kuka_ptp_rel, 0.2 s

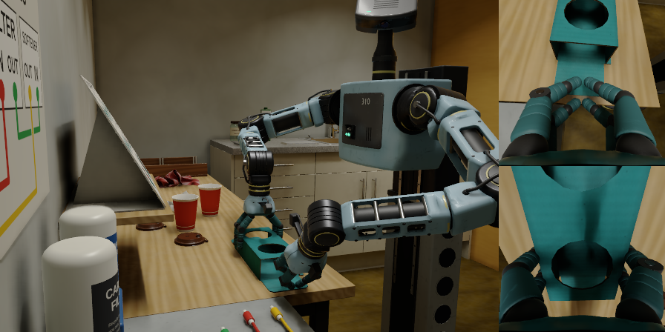R joints 72 30 -98 107 69 -79 81, 388 -59 35, 0 0 -100, 100 -2 0, 99, tips 18 -56 131, 19 59 131, -19 59 131, -19 -57 131. L joints 12 61 -34 106 -82 64 -160, 391 193 35, -1 -67 -74, -100 -4 5, 2, tips 18 10 130, 19 -8 130, -19 -9 130, -19 8 130. Torso joints 675. Base. Camera 751 1012 415, -30 -94 -15, -95 30 1

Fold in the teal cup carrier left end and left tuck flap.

R: GRIP(83.8)
L: GRIP(0.0)
L: SET_thumb({thumb_x 0.0, thumb_y 1.5, thumb_z 1.8})
L: SET_index({index_x 0.0, index_y -1.7, index_z 1.8})
L: SET_middle({middle_x 0.0, middle_y -1.8, middle_z 1.8})
L: SET_ring({ring_x 0.0, ring_y 1.0, ring_z 1.7})
